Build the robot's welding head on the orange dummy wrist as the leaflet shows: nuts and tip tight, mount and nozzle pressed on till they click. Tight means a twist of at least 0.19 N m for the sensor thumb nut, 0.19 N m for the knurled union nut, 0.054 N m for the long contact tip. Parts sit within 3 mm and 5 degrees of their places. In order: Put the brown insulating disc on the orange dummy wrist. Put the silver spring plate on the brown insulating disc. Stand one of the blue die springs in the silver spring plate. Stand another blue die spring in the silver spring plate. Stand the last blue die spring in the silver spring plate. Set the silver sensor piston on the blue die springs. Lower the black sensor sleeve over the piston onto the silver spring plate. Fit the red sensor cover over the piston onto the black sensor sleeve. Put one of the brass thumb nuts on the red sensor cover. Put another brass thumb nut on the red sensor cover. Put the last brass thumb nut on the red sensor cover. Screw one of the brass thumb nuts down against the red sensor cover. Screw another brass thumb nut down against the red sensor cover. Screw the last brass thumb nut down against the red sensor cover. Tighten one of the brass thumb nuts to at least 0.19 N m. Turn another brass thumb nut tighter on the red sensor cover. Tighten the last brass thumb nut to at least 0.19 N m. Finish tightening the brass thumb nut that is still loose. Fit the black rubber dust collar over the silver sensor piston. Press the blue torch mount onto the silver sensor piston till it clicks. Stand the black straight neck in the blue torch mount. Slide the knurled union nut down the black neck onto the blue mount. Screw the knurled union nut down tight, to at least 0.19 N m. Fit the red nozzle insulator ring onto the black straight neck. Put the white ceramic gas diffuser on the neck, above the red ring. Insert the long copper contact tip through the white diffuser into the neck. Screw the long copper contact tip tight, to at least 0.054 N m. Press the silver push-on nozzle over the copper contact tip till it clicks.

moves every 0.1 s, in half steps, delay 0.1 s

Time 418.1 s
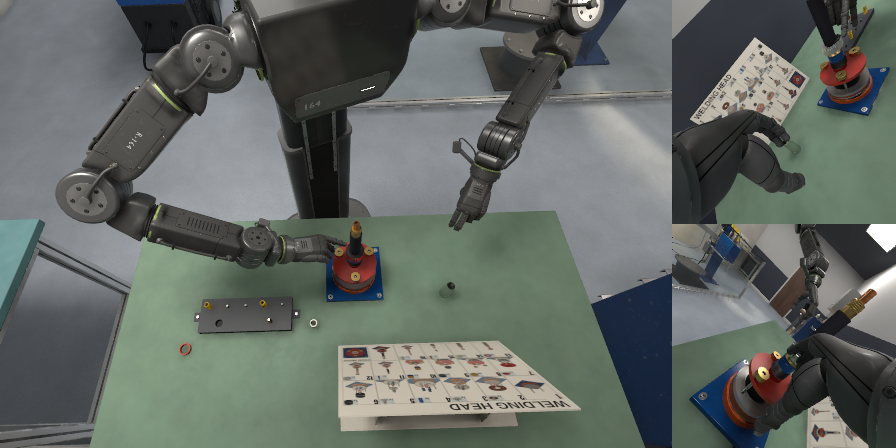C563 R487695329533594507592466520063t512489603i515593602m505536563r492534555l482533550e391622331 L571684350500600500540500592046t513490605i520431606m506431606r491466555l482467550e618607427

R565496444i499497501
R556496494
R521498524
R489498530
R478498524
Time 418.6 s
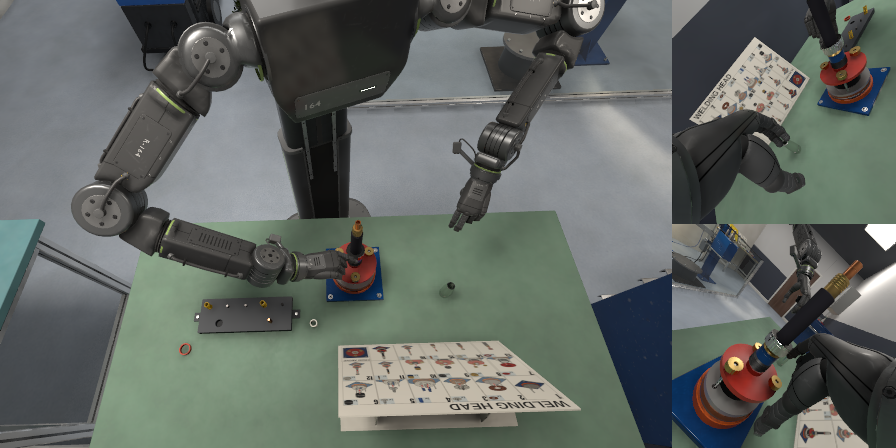C563 R495695321533594507592466519060t512489603i511588604m505536563r492534555l482533550e397625326 L571684350500600500540500592046t513490605i520431606m506431606r491466555l482467550e618607427

hold
Ri505502500
hold
Ri506503500
R498500510i507503500
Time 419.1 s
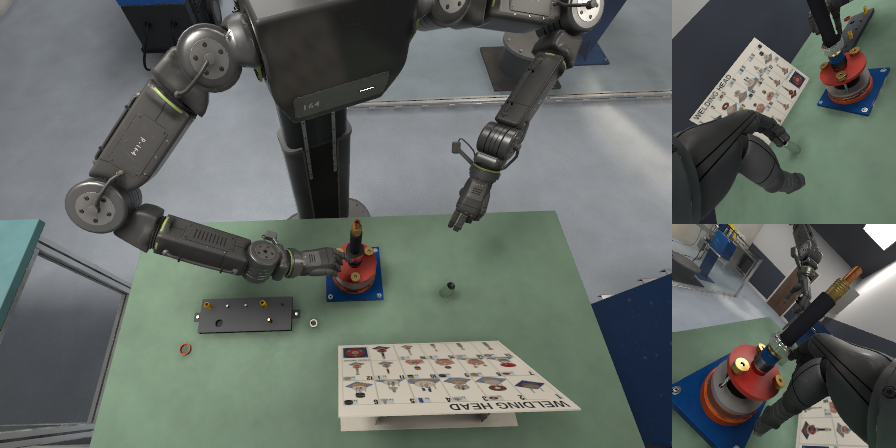C563 R493695322534594506592466518060t512490603i509587604m505536563r492534555l482533550e395624328 L571684350500600500540500592046t513490605i520431606m506431606r491466555l482467550e618607427

Ri508504500
Ri509504499
R498498513
R491498523i510504499
R485500534i511506499
R490500546
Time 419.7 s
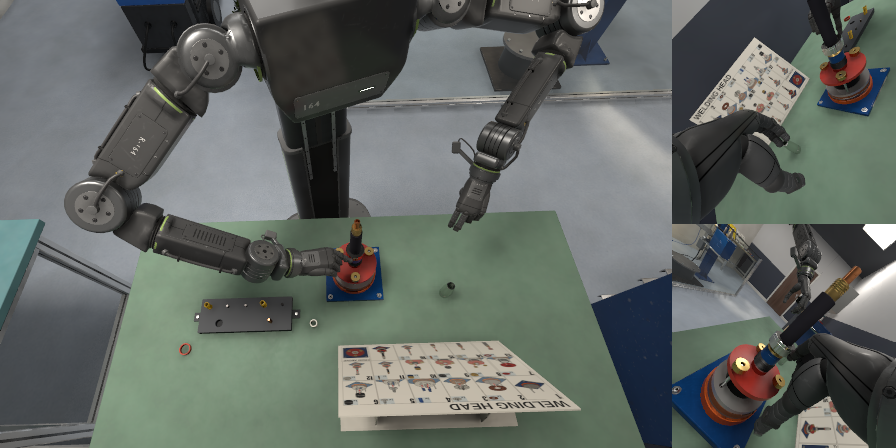C563 R492695323534594506592466518059t512490603i510585605m505536563r492534555l482533550e395624328 L570684350500600500540500592046t513490605i520431606m506431606r491466555l482467550e618607427

R499500554i512508498
R516504555i512510497
R526502546i508512496
R510500542i503512495
R479500534i495503499
